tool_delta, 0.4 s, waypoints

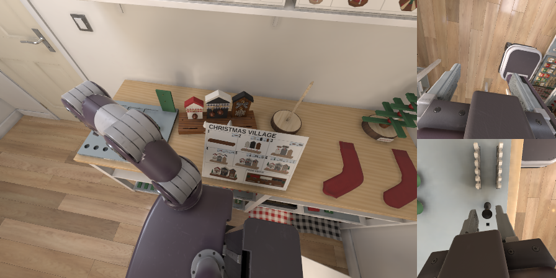R -394 740 394, 21 98 0, 0 0 -100, 35. L -432 625 -452, 0 100 0, 17 0 98, 94. Base. Head -80 59. Camera 833, 0 86 52, 100 0 0

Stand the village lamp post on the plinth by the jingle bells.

R499500508501500500500 L499500500500500500500 B500500500
